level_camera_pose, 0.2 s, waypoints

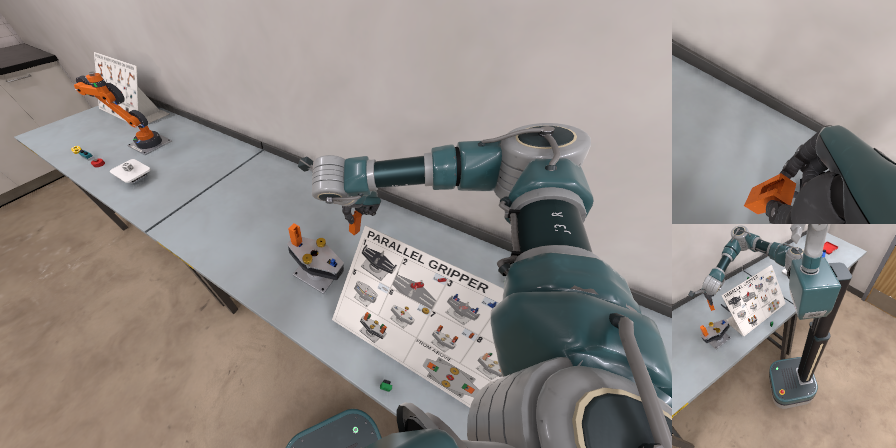R 53 507 457, 0 100 -1, 72 1 69, 8, tips 15 30 124, 15 62 125, 6 45 63, -10 42 56, -22 41 51. Base. Camera 1520, 0 76 65, 100 0 0
R513627364500600499572501569008t500500500i500500500m500500500r500500500l500500500 B500500500

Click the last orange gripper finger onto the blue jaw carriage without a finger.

R501624358500600500564500577000t504531487i506470486
